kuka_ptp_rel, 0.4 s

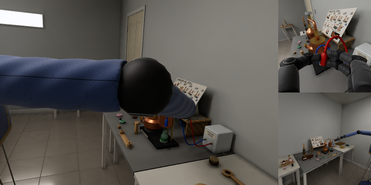R joints 96 32 -115 81 0 18 -170, 1030 41 296, 38 84 -38, 88 -46 -14, 11, tips 0 -19 158, 15 15 159, -15 15 158. Torso joints 728. Base. Camera 429 -844 656, 36 90 -23, 93 -35 7

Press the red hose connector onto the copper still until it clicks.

PTP_REL {A1 -4.88, A2 -4.20, A3 -0.09, A4 -10.93, A5 16.12, A6 10.36, A7 -2.44}
GRIP(0.0)
SET_torso({t1 4.4})
